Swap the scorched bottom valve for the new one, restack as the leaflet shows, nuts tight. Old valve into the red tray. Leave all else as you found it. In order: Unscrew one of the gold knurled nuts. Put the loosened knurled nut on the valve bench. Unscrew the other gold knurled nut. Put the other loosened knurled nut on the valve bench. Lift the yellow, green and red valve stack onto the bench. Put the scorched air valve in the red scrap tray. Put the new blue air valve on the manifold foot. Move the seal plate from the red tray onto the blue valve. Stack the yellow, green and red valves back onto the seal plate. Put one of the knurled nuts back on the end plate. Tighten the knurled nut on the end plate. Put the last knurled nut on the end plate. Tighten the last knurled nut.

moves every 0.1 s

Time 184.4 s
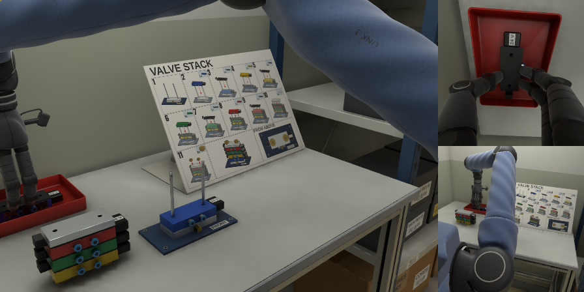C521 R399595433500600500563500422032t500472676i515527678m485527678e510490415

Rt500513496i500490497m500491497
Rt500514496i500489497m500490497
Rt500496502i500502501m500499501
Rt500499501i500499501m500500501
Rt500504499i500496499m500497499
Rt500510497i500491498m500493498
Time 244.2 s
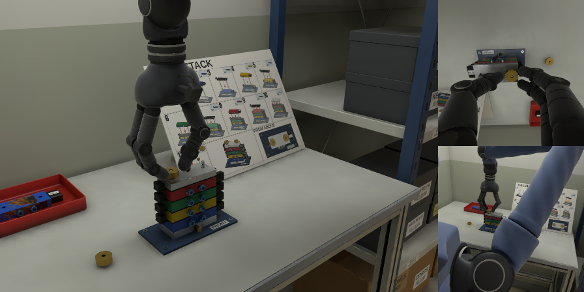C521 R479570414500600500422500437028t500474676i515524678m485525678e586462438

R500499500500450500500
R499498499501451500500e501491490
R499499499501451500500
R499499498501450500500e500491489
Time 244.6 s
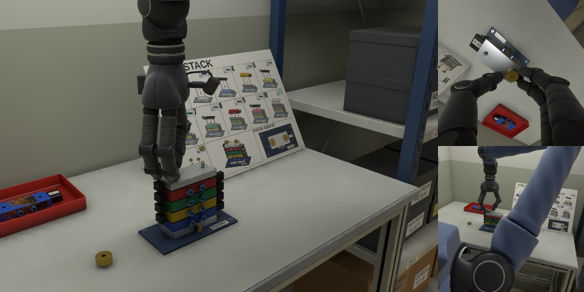C521 R479570414500600500485500401029t500474676i515525678m485525678e586458434

R499498499500450500500
R499498498500451500500e501491489
R499499498501451500500
R499499498501451500500e500490488
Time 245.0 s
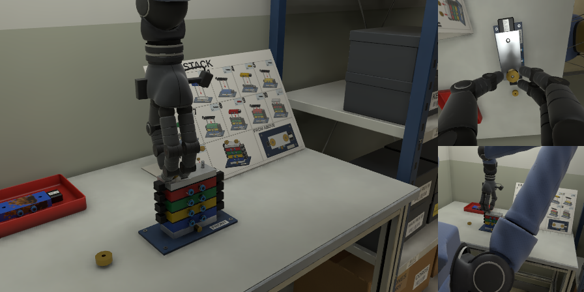C521 R478570414500600500555500417029t500474676i515525678m485525678e587453428

R499498498500451500500
R499498498500451500500e501491488
R500499497501450500500
R500499497501451500500e501491487
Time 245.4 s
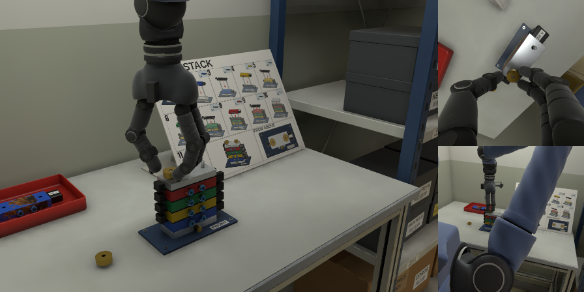C521 R478570413500600500597500476029t500474676i515525678m485525678e586449422

R500498498500451501500
R501498497500450500500e501490487
R501499498500451500500
R500499497500451500500e500490484
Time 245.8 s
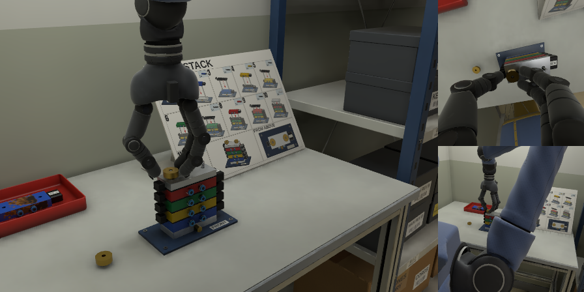C521 R478570413500600500588500547029t500474676i515525678m485525678e587445416

R501499498500451500500
R502498497501451500500
R502498498501450500500e500491484
R501499498500450500500
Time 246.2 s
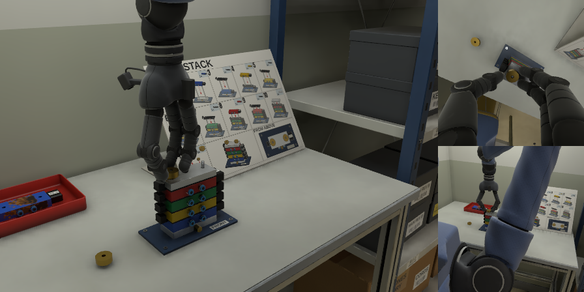C521 R479570413500600500533499594029t500474676i515525678m485525678e586440408

R501499499500451500500e499492484
R501499499500453500500
R501499499500456500500e500497494
R501500499500466500500e501503508
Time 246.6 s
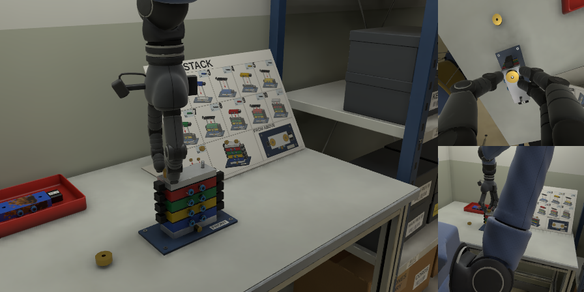C521 R479570412500600500464500593029t500474676i515525678m485525678e586437401

R501501500500478500500e501507515
R500501499500489500500
R500499498
hold
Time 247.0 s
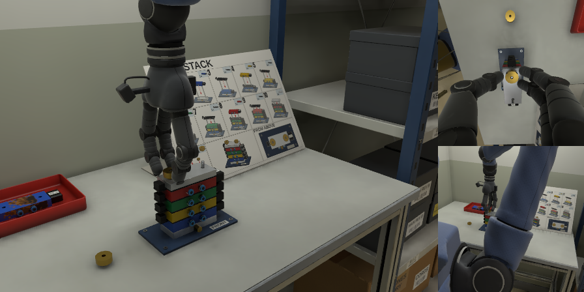C521 R479571413500600500445500584029t500474676i515525678m485525678e587439405

hold
Rt500505500i500494500m500495500e500504508
Re500506513
Rt500505500i500494500m500495500e500507514
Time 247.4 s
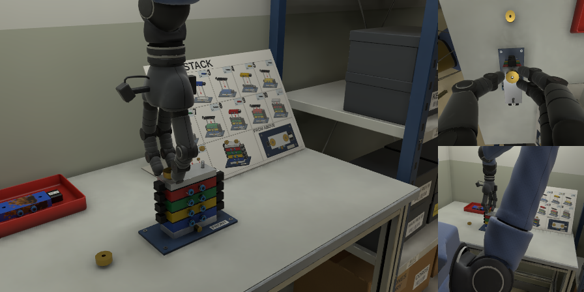C521 R479571413500600500446500584022t500477676i515521678m485521678e587440407

R500499498t500505500i500494500m500495500e500507513
R500499498500502500500t500499500i500499500m500495500e500507513
R500499498500504500500t500505498i500495498m500495498e500509515
R500499498500512500500t500518492i500485494m500486494e500515526
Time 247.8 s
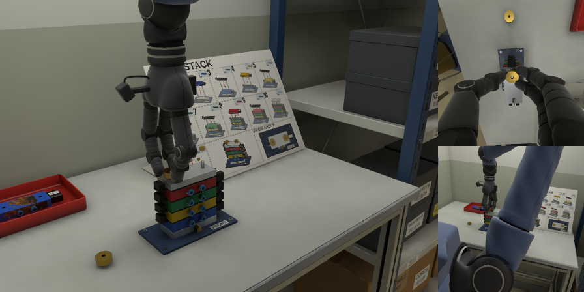C521 R479571413500600500448500586018t500478677i515519679m485519679e587443412

R500499498500523500500t500530485i500476489m500477489e499525539
R499499498500534500500t500532483i500474488m500474488e497531545
R499498498500543500500m500474488
R498498498500548500500
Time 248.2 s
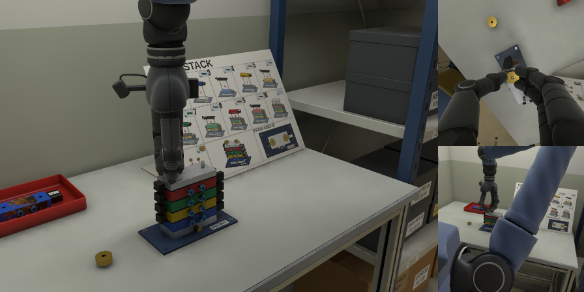C521 R479571413499600500493500600013t500481675i515516677m485517677e587453427

R499498498500549500500
R499498499500550500500
R499498499500550500500e495510511
R499498499500550500500
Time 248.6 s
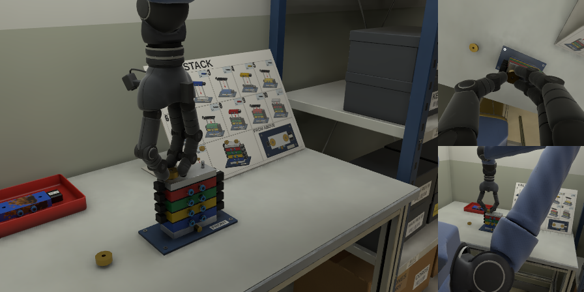C521 R478571413500600500562500579013t500481675i515516677m485517677e586458433

R499498499500549500500
R499498499499549500500e497511511
R499498499499549500500
R500498499500548500500e497509509
